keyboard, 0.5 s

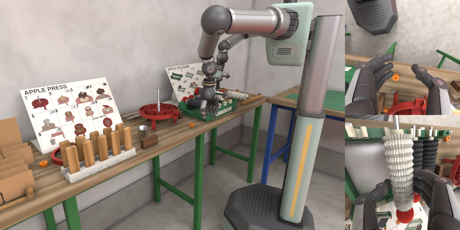R 256 374 1466, -30 91 -30, -64 -42 -64, 48, tips 0 -34 145, 23 31 146, 0 31 146, -23 31 146. L 175 396 1092, 0 100 0, -63 0 -78, 40, tips 0 30 145, 23 -28 146, 0 -28 147, -23 -28 146. Base. Camera 499, 0 34 94, 100 1 0

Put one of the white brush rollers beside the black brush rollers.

R> a4 f33 w3 x15
